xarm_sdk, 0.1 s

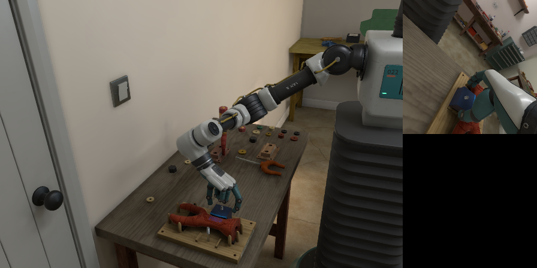R 411 -465 79, 14 1 -99, 7 100 2, 69, tips 16 4 124, 24 88 126, 7 88 125, -10 41 58, -22 40 53. Base. Camera 1228 -198 755, -83 -34 -44, -36 93 -4
arm.set_servo_cartesian([411.3, -465.4, 79.1, 179.0, 8.1, 175.7])
arm.set_gripper_position(607)
arm.move_thumb(15.6, 4.2, 124.2)
arm.move_index(24.0, 87.9, 125.7)
arm.move_middle(7.2, 87.7, 125.3)
arm.move_ring(-9.9, 40.8, 58.2)
arm.move_little(-21.7, 39.9, 53.2)
base.move(0.0, 0.0, 0.0)

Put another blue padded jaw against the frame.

arm.set_servo_cartesian([410.5, -465.2, 101.0, 178.9, 8.1, 175.6])
arm.set_gripper_position(584)
arm.move_thumb(15.1, 5.8, 124.2)
arm.move_index(24.0, 87.4, 125.7)
arm.move_middle(6.5, 87.3, 125.3)
arm.move_ring(-10.3, 40.6, 61.8)
arm.move_little(-20.9, 38.6, 57.0)
base.move(-0.1, -0.1, 0.0)
